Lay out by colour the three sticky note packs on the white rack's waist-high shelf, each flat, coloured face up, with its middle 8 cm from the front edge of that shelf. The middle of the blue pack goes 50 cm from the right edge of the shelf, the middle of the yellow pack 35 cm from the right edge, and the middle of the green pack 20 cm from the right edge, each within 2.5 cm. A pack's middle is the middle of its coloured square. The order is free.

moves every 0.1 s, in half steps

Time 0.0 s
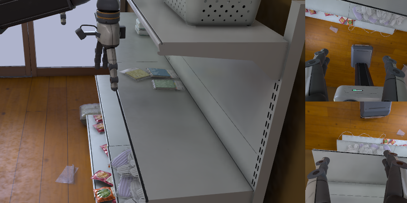C527 R476602490500600501466499594126t500425646i512574647m488574647e452549489 L422593599500600500534500406126t500575645i512426647m488426647e400542592

R498498499 L498498499t500499500i500501500m500501500
R498498493 L506502500501500498500t500491500i500509500m500509500
R498496484500504500500 L518508498502502494500t500488500i500512500m500512500
R498496471500506500500 L537518497502504490500t500489500i500511500m500511500
R498498456500510500500 L558528495504504484500t500491500i500511500m500511500
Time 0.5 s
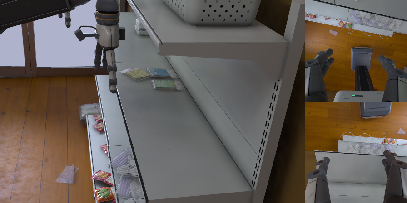C527 R476602486499600501469499595126t500425646i512574647m488574647e452548486 L428596599505600501532500405108t500563646i512438647m488438647e402544591

R497498441500512500500 L574538492506506479500t500493500i500511500m500511500
R496498428500514500500 L583542492508508475500t500494500i500509500m500509500
R495498421500516500500 L586544493509508471500t500494500i500504500m500504500
R491498419500518500500 L588546494510508469500t500497500i500499500m500499500
R487496418498518499500 L590546494510508469500t500495501i500508500m500508500
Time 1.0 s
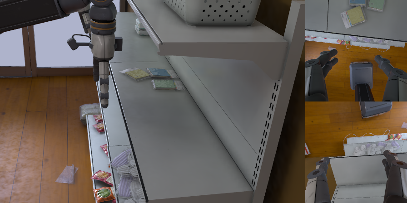C527 R475602466499600501483499599126t500425646i512574647m488574647e452549469 L452608597528596508525500403091t500555646i512447647m488447647e410555587

R485496419498516499500 L590546494509510467500t500500499i500502500m500502500
R482498420500516500500 L588546494509510467500t500498500i500502500m500502500
R480498419500518500500 L588546496509510467500t500484499i500511500m500511500
R476498420498518499500 L589546496511510466500t500499500i500499500m500499500
R473496421498516499500 L590546494511510466500
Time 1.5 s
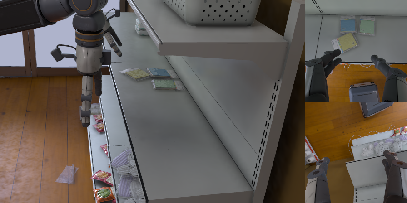C527 R470602443500600501499499600126t500425646i512574647m488574647e448549451 L478621596556582512516503401075t500547646i512454647m488454647e419572584

R472496423500516500500 L588548494509510465500
R470496422500518500500 L588548496509508465500
R467498425500518500500 L589548496509508465500
R465498426498516499500 L590548494511510466500
R467498436497514501500 L586544495511510468500
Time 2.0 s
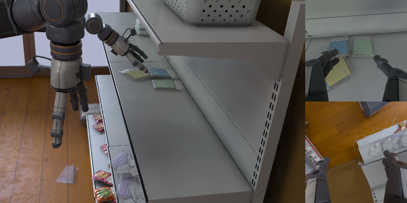C527 R462602423500600501515499599126t500425646i512574647m488574647e441549434 L503635594578561513509508401085t500552646i512450647m488450647e429593583

R470496445499514502500 L577540496509510471500
R476496458500510500500 L561532498507508477500
R482498474500506500500 L541522499505504483500
R488498487 L522510500503502488500
R493496495498502499500 L508502501
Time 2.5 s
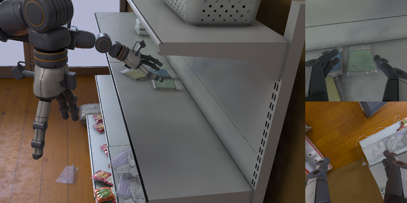C527 R458602414500600501522499598126t500425646i512574647m488574647e437549425 L516641594588547511506512401085t500552646i512450647m488450647e438608583

R496496499 L499498502
R497496501500500500500
hold
hold
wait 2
R497494501 L497494501
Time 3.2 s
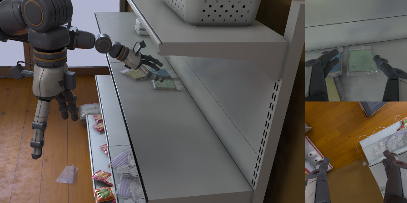C527 R458602414500600501522499598126t500425646i512574647m488574647e437548425 L516641594588547511506512401085t500552646i512450647m488450647e438608583

hold
hold
hold
L501500498
L504504495
L509508493
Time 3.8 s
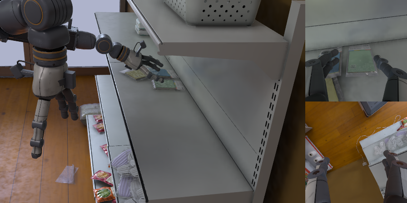C527 R458602414500600501522499598126t500425646i512574647m488574647e437548425 L517642593588547511506512401085t500552646i512450647m488450647e439609583

L513512490500502500500
L513518488
L513520488
L509522493
L504522495
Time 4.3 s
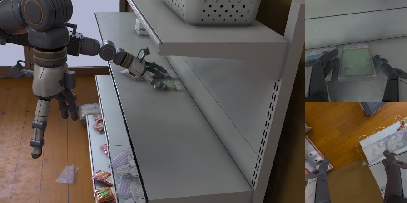C527 R458602414500600501522499598126t500425646i512574647m488574647e437548425 L521648591588547510505512401085t500552646i512450647m488450647e443613581

L501516498
L498510499m500499500
hold
L497502501
hold
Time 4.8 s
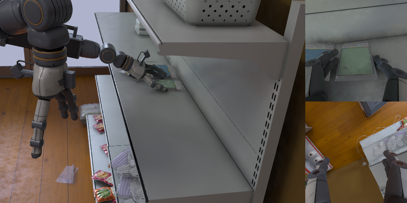C527 R458602414500600501522499598126t500425646i512574647m488574647e437548425 L521650590588546510505512401086t500552646i512450647m488449647e443616581

Lm500500499
Lt500496500i500503500m500503500
L497498501t500495500i500509500m500510500
L497494501i500504500m500505500
Lt500501500i500504500m500499500
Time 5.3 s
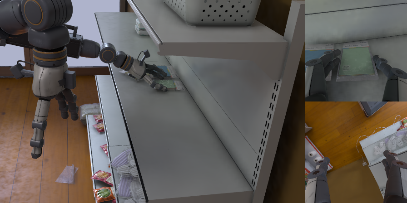C527 R458602414500600501522499598126t500425646i512574647m488574647e437548425 L521649590588547510505512401079t500550646i512455647m488452647e443615581

Lt500501500i500500499m500501500
L497496501t500498500i500502500m500503500
Lt500496500i500502500
Li500503500m500504500
Lt500496500m500504500
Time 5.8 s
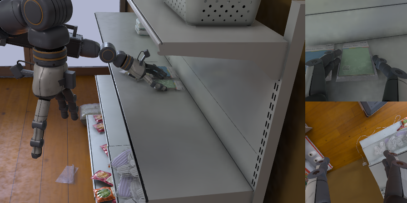C527 R458602414500600501522499598126t500425646i512574647m488574647e437548425 L521649590588547510505512401076t500549646i512458647m488453647e443615581

L498496499i500502500
L498496489i500502500m500504500
L497498475t500497500m500505500
R497498501 L495498457498502499500t500497500i500502500
L495498442
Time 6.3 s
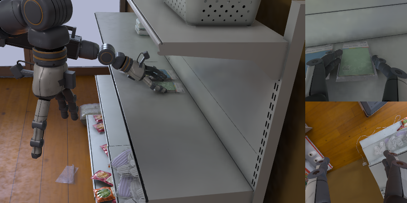C527 R458602414500600501522499598126t500425646i512574647m488574647e437548425 L520649583588546509504511401073t500547646i512460647m488454646e442615576

L494498427500504500500t500496500
L494498416500506500500i500501500m500505500
L494498412500508500500
L494498410500510500500i500501500
L494498410500512500500
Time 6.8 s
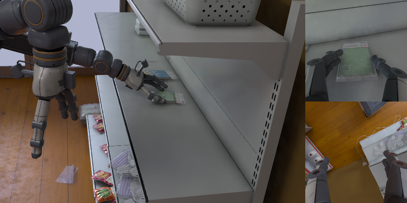C527 R458602414500600501522499598126t500425646i512574647m488574647e437548426 L519649560588547503498512401072t500546646i512461647m488454646e441615560

L494498410500514500500i500501500
L494498412500514500500
L494498412500514500500
L494498410500514500500
L494498410500514500500
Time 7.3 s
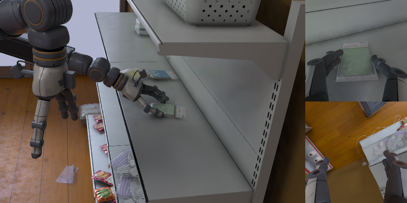C527 R458602414500600501522499598126t500425646i512574647m488574647e437548425 L518649535588547492485512402072t500546646i512461647m488454646e440615545

L496498412500516500500
L496496412500516500500
L494496410498514499500
L494498410498512499500
L494498410500512500500
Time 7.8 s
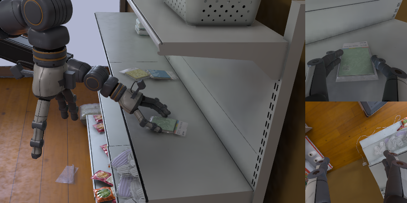C527 R458602414500600501522499598126t500425646i512574647m488574647e437548425 L517649510586547481473511405071t500546646i512461647m488454646e441615530

L494496412500512500500
L494496412500510500500
L495498414500506500500
L496498423500504500500
L496496434500504500500
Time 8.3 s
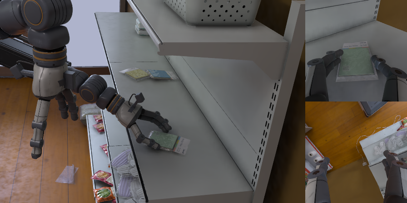C527 R458602414500600501522499598126t500425646i512574647m488574647e437548426 L517649488585547475466512407071t500546646i512461647m488454646e442615512

L495496453
L497498469
L497498486
hold
hold
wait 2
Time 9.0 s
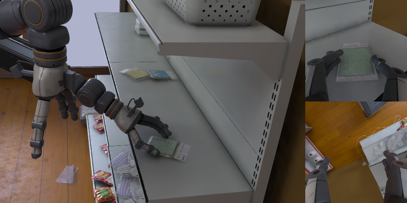C527 R458602414500600501522499598126t500425646i512574647m488574647e437548425 L516649481585547475466512407071t500546646i512461647m488454647e442615506

L499492502m500504500
L499486502t500499500m500501500
L499474502t500501500i500499500m500499500
L496464509500498500500t500503500i500497500m500497500
L492464538499492502500t500506500i500490500m500494500
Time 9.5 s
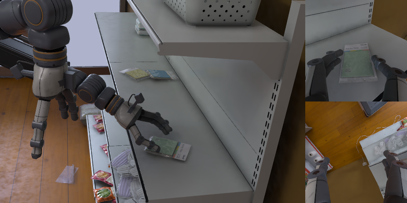C527 R458602414500600501522499598126t500425646i512574647m488574647e437548425 L516645482585547475466512407072t500547646i512461647m488454647e441611506

L488468568499484504500t500509500i500485500m500491500
L486480591500480506500t500507500m500494500
L483492605499476508500
L481498609499476508500
L483498609499476508500
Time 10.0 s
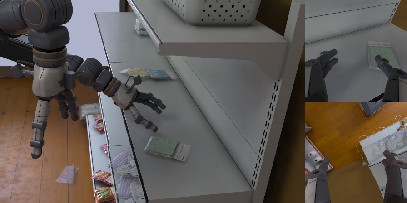C527 R458602414500600501522499598126t500425646i512574647m488574647e437548425 L512641506585552490483509402092t500555646i512447647m488446647e437606520

L484498607499476508500
L484498607502476507500
L484498607502476507500
L482498607499476508500
L484498607499476508500
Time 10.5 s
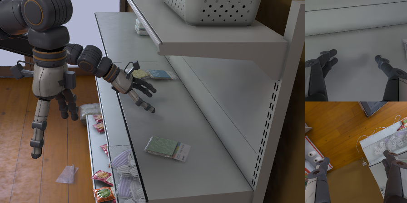C527 R458602414500600501522499598126t500425646i512574647m488574647e437548425 L508642536581558508505508400092t500555646i512446647m488446647e434603536

L484498607501476509500
L484498607501474509500
L484498607500476506500
L484498607500476506500
L483498609501476509500
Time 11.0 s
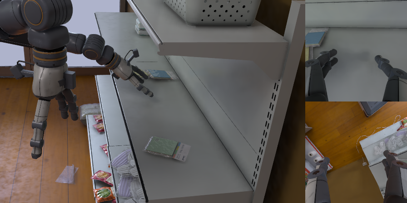C527 R458602414500600501522499598126t500425646i512574647m488574647e437548425 L504642565572564526526509404092t500555646i512446647m488446647e435600552

L484496607501476509500
L484498607499476508500
L484498607500476506500
L484498606500476506500
L485498599499478508500
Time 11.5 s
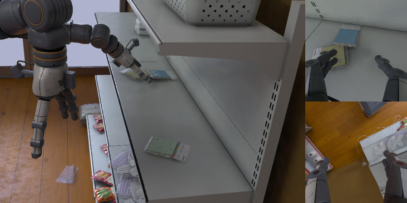C527 R458602414500600501522499598126t500425646i512574647m488574647e437548425 L499642595560569540546511412092t500555646i512446647m488446647e438598569

L487498589500480506500
L489498567500484504500
L491498544501490503500
L496496522501494503500
hold
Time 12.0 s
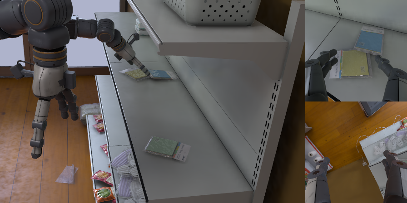C527 R458602414500600501522499598126t500425646i512574647m488574647e437548425 L497643611552572547556513418092t500555646i512446647m488446647e441597579

hold
L498498499
hold
hold
L497504501501502498500
L497510501
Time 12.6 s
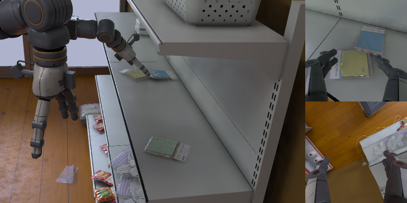C527 R458602414500600501522499598126t500425646i512574647m488574647e437548425 L497644611552571547556513418092t500555646i512446647m488446647e441597579

L497516501
L497520501500502500500t500495500i500504500m500504500
L497520501t500488500i500512500m500512500
L497514501t500496500i500502500m500502500
L498506499i500502500m500502500
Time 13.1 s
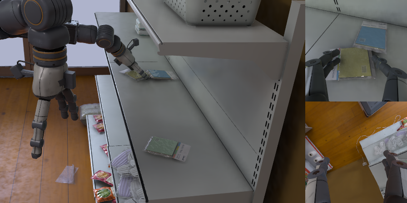C527 R458602414500600501522499598126t500425646i512574647m488574647e437548425 L497648611552571547555514418079t500548646i512452647m488452647e440602579

Lt500496500i500505500m500505500
Li500504500m500505500
Lt500497500i500505500
Lt500503500i500503500m500505500
hold
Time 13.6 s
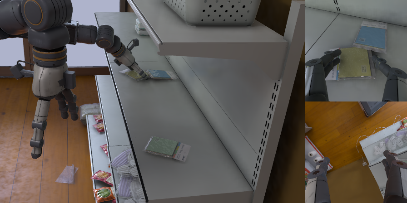C527 R458602414500600501522499598126t500425646i512574647m488574647e437548425 L497648611552571547555514418077t500549646i512457647m488453646e440602579

L498500499
L499500491t500497500m500502501
L499500476t500495500i500502500
L501500460m500503500
L503500443500504500500m500504500
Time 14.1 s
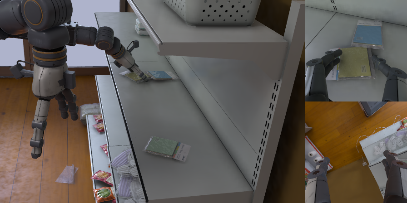C527 R458602414500600501522499598126t500425646i512574647m488574647e437548425 L497648605553571547555514417074t500547646i512459647m488452647e440602575

L505500427500506500500t500497500i500502500
L505500416498508499500
L506500412498512499500
L509500411498514499500t500497500m500505500
L512500410498516499500
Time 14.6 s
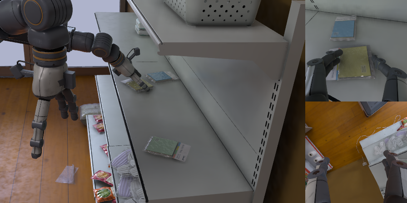C527 R458602414500600501522499598126t500425646i512574647m488574647e437548426 L500648582557571541546514412073t500546646i512460647m488452647e440602559

L512500410500518500500
L512500410500520500500
L511500412498520499500t500497500
L511500412498520499500
L512500410498520499500
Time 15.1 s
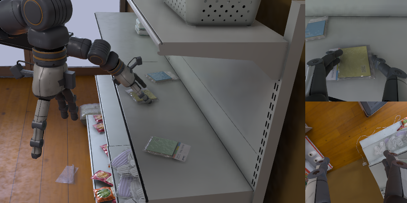C527 R458602414500600501522499598126t500425646i512574647m488574647e437548425 L503648558563571531530514406073t500546646i512460647m488452647e440602544

L512500410498518499500m500506500
L512500410498518499500
L512500410500518500500
L511500412500516500500
L511500412498512499500
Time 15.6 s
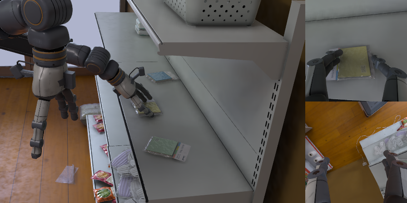C527 R458602414500600501522499598126t500425646i512574647m488574647e437548426 L507648534567571521516514402072t500546646i512460647m488452646e441602529

L510500414498510499500
L511500423498508499500
L508500435
L506500453499504502500
L503500469
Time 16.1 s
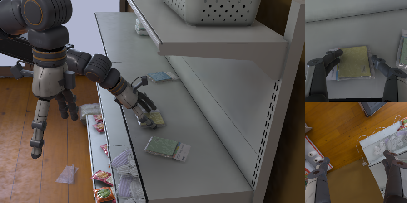C527 R458602414500600501522499598126t500425646i512574647m488574647e437548426 L510648517568571518511514402072t500546646i512460647m488452646e444602515

L500500483498500499500
hold
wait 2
L500496500t500498500i500499500m500505500
L500490500t500502500i500494500m500501500
L499478502t500507500i500488500m500495500
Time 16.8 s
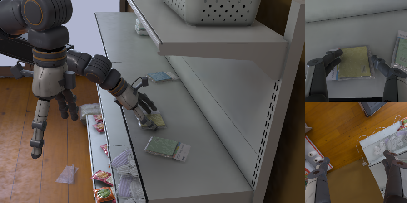C527 R458602414500600501522499598126t500425646i512574647m488574647e437548425 L510648516568571518511514402071t500545646i512459647m488455646e445602513

L498466510t500509500i500487500m500492500
L499464536501498498500
L502470565499494497500
L506482590499490497500
L507492604500490496500
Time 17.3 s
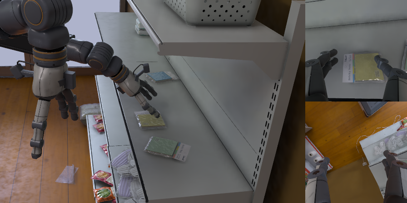C527 R458602414500600501522499598126t500425646i512574647m488574647e437548425 L511641528568570520515513402090t500554646i512447647m488447646e445596523

L507498608500490496500
L505500607500490496500
L505500607501490496500
L507500608501490496500
L507500608500490496500
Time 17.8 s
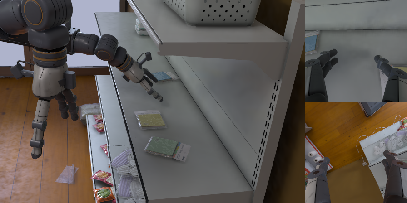C527 R458602414500600501522499598126t500425646i512574647m488574647e437548425 L513642558569568527525513404090t500554646i512447647m488447646e446598544

L505500607500490496500
L505498607500490496500
L507500608500488496500
L508500606501488496500
L506500605501490496500
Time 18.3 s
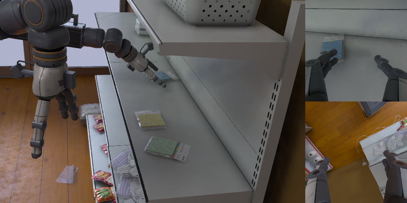C527 R458602414500600501522499598126t500425646i512574647m488574647e437548425 L515642587568565533535511407090t500554646i512447647m488447646e449600566

L504500598500492496500
L504498588499492497500
L502498565501494498500
L501498541501496498500
L500498522
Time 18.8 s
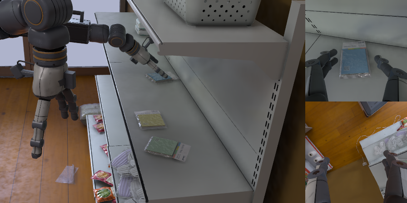C527 R458602414500600501522499598126t500425646i512574647m488574647e437548425 L517643607567564537540510409090t500554646i512447647m488447646e451601581

L499496508500498500500
hold
hold
hold
hold
L500504500
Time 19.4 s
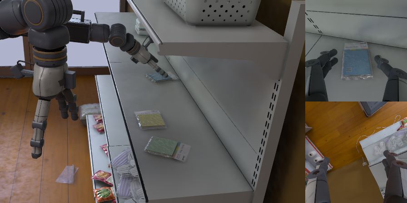C527 R458602414500600501522499598126t500425646i512574647m488574647e437548425 L517643608567564538541510409090t500554646i512447647m488447646e451601582

L502510501
L502518501
L499522502t500493500i500503500m500505500
L497520501i500511500m500512500
L497514501i500511500
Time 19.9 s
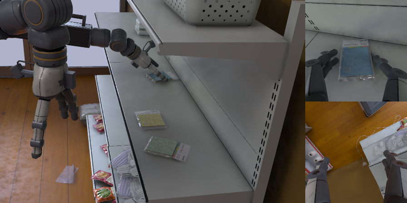C527 R458602414500600501522499598126t500425646i512574647m488574647e437548425 L517648608567564538541510409082t500549646i512450647m488451646e452605582

L498506499t500493500i500509500m500505500
Lm500499500
Lt500502500i500501500m500503500
L497500501
Lt500500499i500502500m500508500
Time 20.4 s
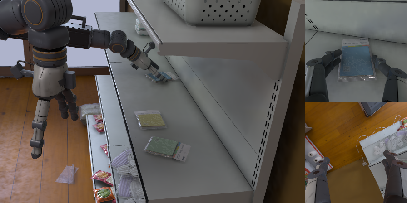C527 R458602414500600501522499598126t500425646i512574647m488574647e437548425 L517649608567564538541511409074t500548646i512458647m488455646e452606582

Lt500498500
L498500499i500503500
L495500490m500506500
L492500477
L487500463500502500500
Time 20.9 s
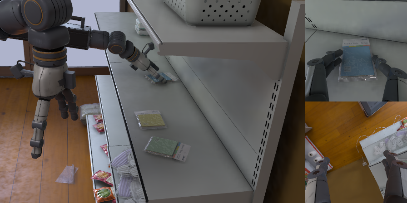C527 R458602414500600501522499598126t500425646i512574647m488574647e437548425 L516649605567564538541510409073t500548646i512460647m488456646e451606580

L482500448500506500500
L478500431500510500500
L475500421500514500500
L474500417500516500500
L473500416500518500500
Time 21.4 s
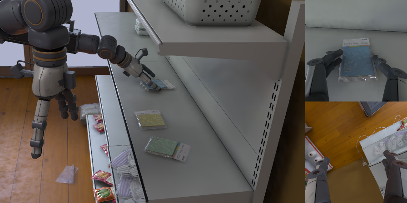C527 R458602414500600501522499598126t500425646i512574647m488574647e437548425 L511649585571563530530511405072t500548646i512461647m488457646e444606567

L473500414498520499500
L473500414498520499500
L473500416499518502500
L473500416499516502500
L477500427500512500500
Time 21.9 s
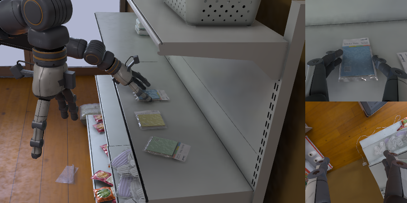C527 R458602414500600501522499598126t500425646i512574647m488574647e437548425 L504649563575564518515510402072t500548646i512461647m488457646e435606554

L481500439500508500500
L486500454
L488500470
L493500484500502500500
hold
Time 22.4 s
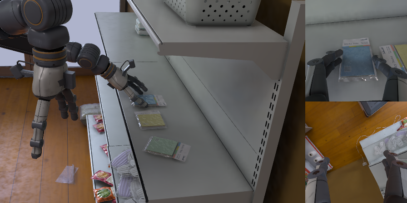C527 R458602414500600501522499598126t500425646i512574647m488574647e437548425 L502649554576563516512511401072t500548646i512461647m488457646e431606547

hold
L497500501
Lm500504500
L497496501t500499500m500501500
L497490501t500501500i500499500m500499500
L497480501t500502500i500497500m500498500
L495468502t500504500i500496500m500496500
L480456512t500511500i500484500m500488500
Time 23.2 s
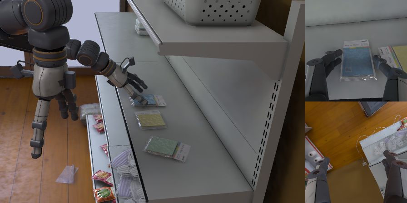C527 R458602414500600501522499598126t500425646i512574647m488574647e437548425 L502645554576564516512511401076t500550646i512459647m488455646e431603547

L461450523t500517500i500477500m500481500
L439452534t500521500i500474500m500478500
L426456540t500515500i500479499m500480500
L419460541
L419462543t500505499
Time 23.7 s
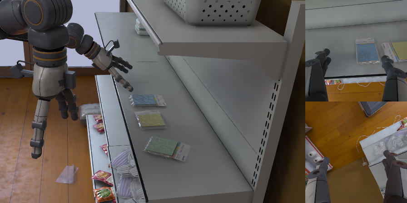C527 R458602414500600501522499598126t500425646i512574647m488574647e437548425 L486634562576563516512511401126t500573646i512428647m488427647e414593554

L426466540t500503500
L437470534
L454478525
L469486518
L486492509t500499500
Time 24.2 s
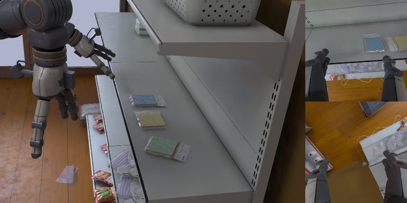C527 R458602414500600501522499598126t500425646i512574647m488574647e437548425 L471627570576563516512511401126t500576646i512426646m488426647e399588561

hold
hold
hold
L497496501
hold
hold
